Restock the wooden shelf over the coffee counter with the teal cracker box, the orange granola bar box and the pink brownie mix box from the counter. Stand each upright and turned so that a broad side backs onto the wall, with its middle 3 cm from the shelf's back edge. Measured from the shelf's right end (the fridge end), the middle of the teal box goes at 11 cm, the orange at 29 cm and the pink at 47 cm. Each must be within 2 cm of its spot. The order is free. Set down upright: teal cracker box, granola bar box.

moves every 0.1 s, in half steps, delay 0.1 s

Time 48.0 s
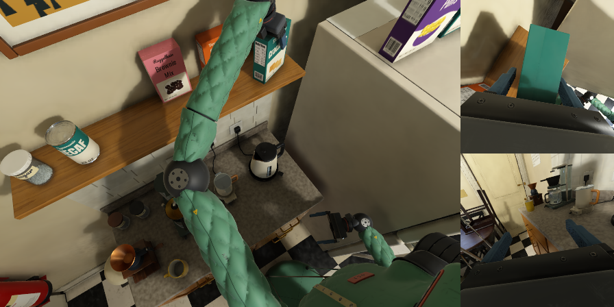C562 R576780296401507491491500600110e681783184 L526628425528590534577500436082e461633304

L476430458501496498500
L472420444506488500500
L478436438508480499500
L485458439511472499500
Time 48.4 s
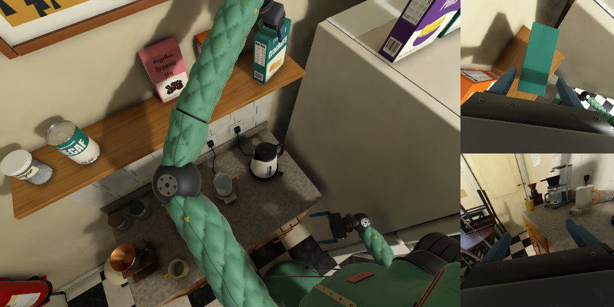C562 R576780296401507491491499600110e681783184 L521613415525588540582502443082e454626296

L495490451514466499500
L505508461514464499500
L514524469514464499500
L517534475515464498500
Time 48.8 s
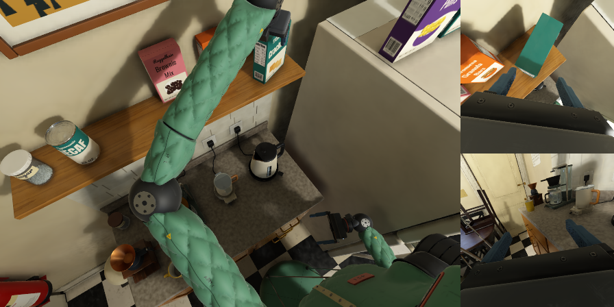C562 R576780296401507491491499600110e681783185 L521613407515584552593506464082e447624290

L521540479515466498500
L524544481514466499500
L526548486514464499500
L529552491514464499500
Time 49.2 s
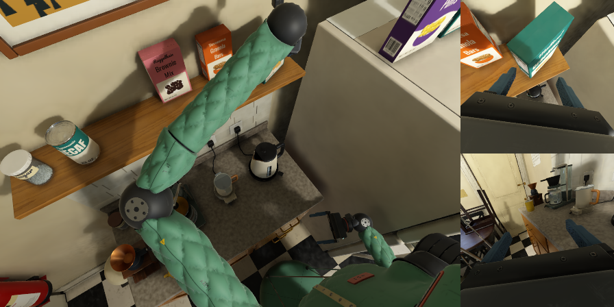C562 R576780296401507491491499600110e681783185 L526624403498576565600508494082e442624286

L530554497514466499500
L530558502514466499500
L530560505514466499500
L530560508514464499500
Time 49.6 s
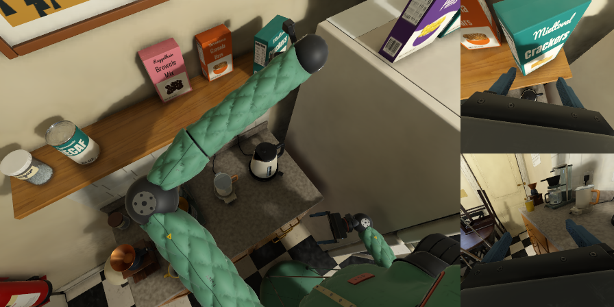C562 R576780296401507491491499600110e681783185 L533637404481569570598506520082e447624290

L525558511514466499500
L521558513514470499500
L512554513513472498500e533516532
L502546513510476498500e526516525
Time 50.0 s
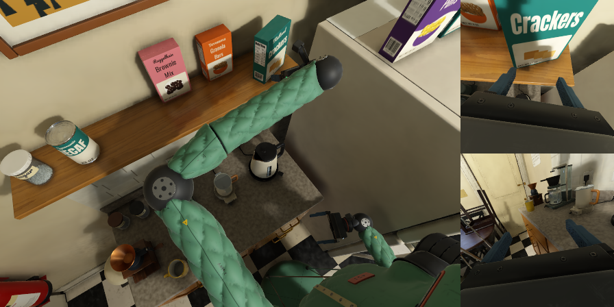C562 R577780296401507491491500600110e681783185 L538650408466563570590501543082e454627297

L498530506506484500500e518514519
L497514500
hold
hold
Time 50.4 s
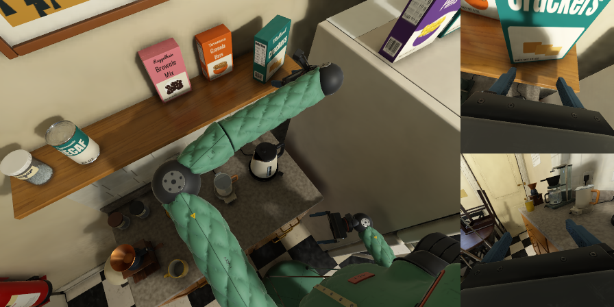C562 R576780296401507491491500600110e681783185 L537655410461561569587500549082e457628299

hold
hold
L486496519
L471496541502502501500
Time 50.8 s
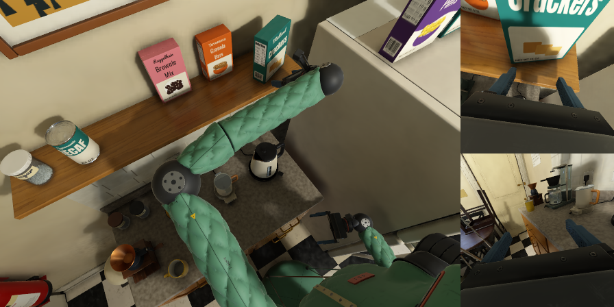C562 R576780296401507491491499600110e681783185 L537654410461561569587500549082e457628299

L463498558
L460498563
L459496565
L459494565
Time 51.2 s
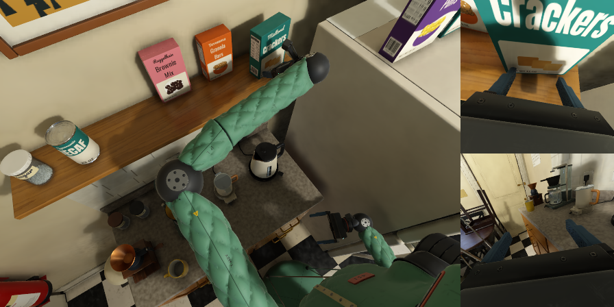C562 R576780296401507491491500600110e681783185 L528655426461561569587501549082e458632301

L461494562
L463496558e521512518
L469496547
L474496536
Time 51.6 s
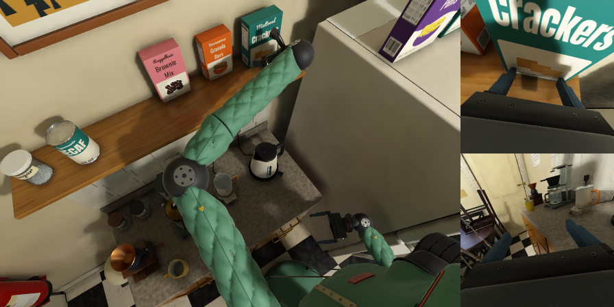C562 R576780296401507491491499600110e681783184 L521654439461561569587501549082e462633304

L484496518
hold
hold
hold
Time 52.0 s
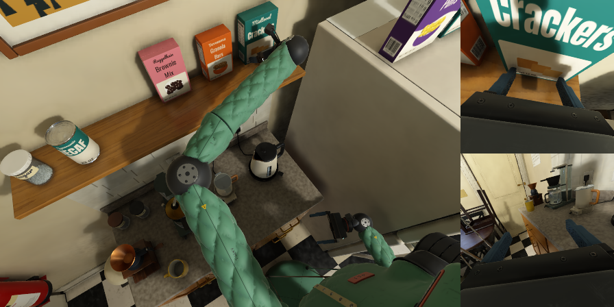C562 R576780296401507491491500600110e681783184 L519654442461561569587501549082e462634305

hold
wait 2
L500498494
hold
L500496494
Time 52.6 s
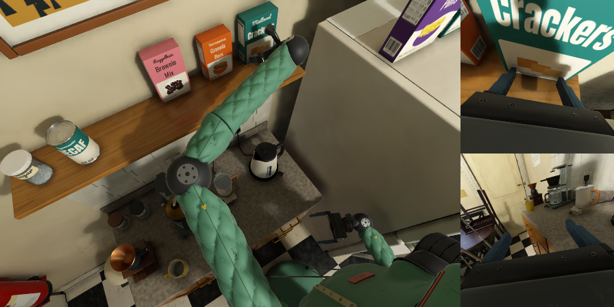C562 R576780296401507491491500600110e681783184 L519654442461560570587501549082e462634305

hold
L501494490500500500528
L516492464
L531488431
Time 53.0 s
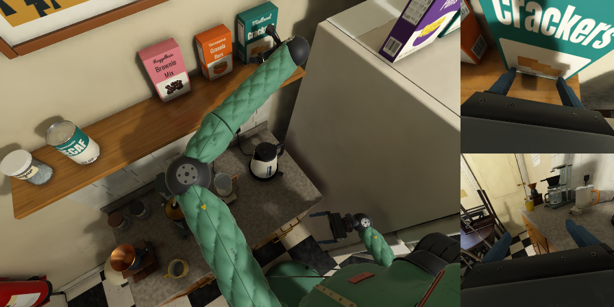C562 R576780296401507491491500600110e681783184 L520654440461560569587501549082e462634305

L541484408494504498500
L543482397487510494500
L541480393480516490500
L537480391475520489500e466492472
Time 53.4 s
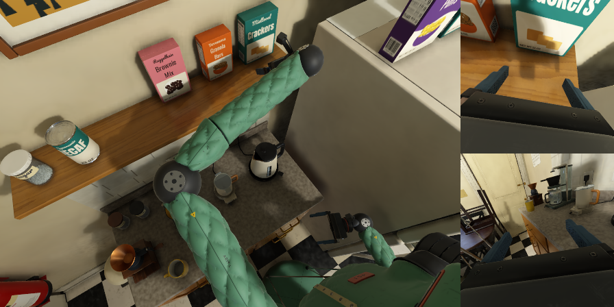C562 R576780296401507491491499600110e681783184 L530651418468567567591501542110e454630298

L532478395475522489500e467490471
L528478399475520489500
L524480406478516491500
L518482422484512494500
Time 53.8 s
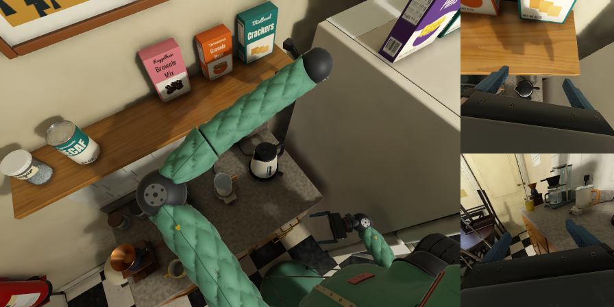C562 R576780296401507491491499600110e681783185 L536647397482579558596500529110e447628292

L510486453
hold
L500496494498500499500
hold
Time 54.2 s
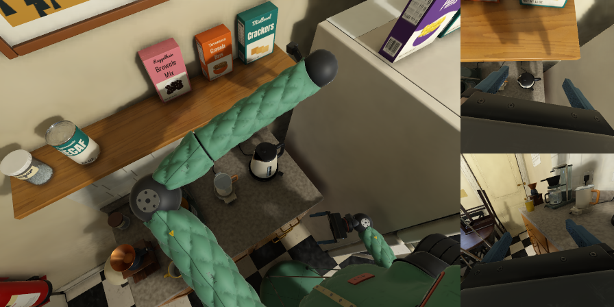C562 R576780296401507491491499600110e681783185 L537646392485582556596500526110e446627290

hold
hold
hold
hold
hold
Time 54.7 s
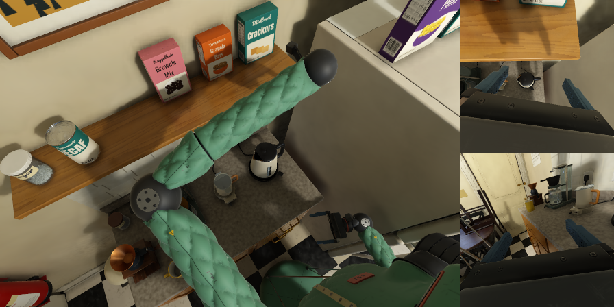C562 R576780296401507491491500600110e681783185 L537646392485582556596500526110e445627290

hold
hold
hold
hold
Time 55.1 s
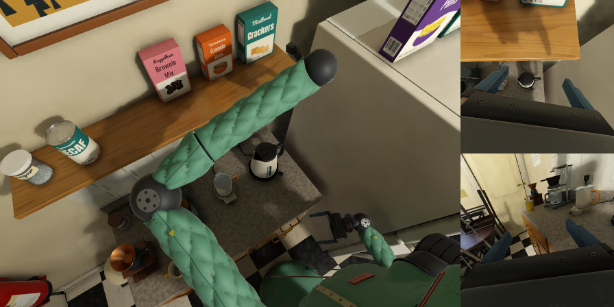C562 R576780296401507491491500600110e681783185 L537646392485582556596500526110e445627290

hold
hold
hold
hold
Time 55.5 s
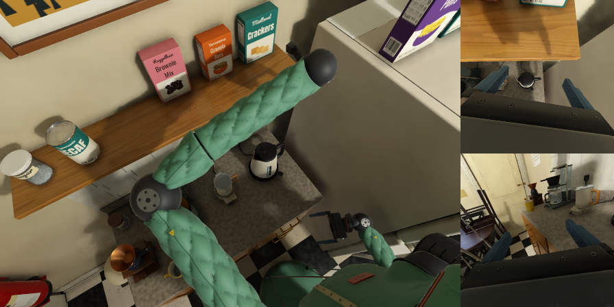C562 R576780296401507491491500600110e681783185 L537646392485582556596500526110e445627290

done
